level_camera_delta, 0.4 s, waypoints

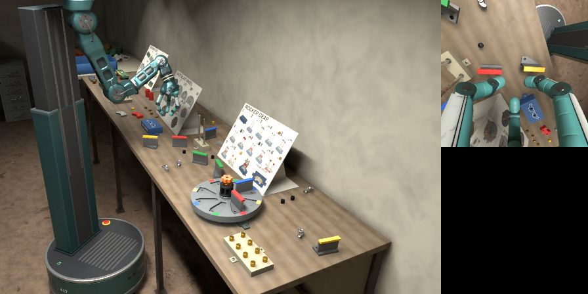R -247 676 1843, -14 99 -3, -88 -11 47, 37, tips 0 -27 153, 23 13 153, -23 13 153. Base. Camera 878, 1 42 91, 100 -3 0

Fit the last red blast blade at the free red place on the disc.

R500500500500500500501t500500500i500500500m500500500 B526501564
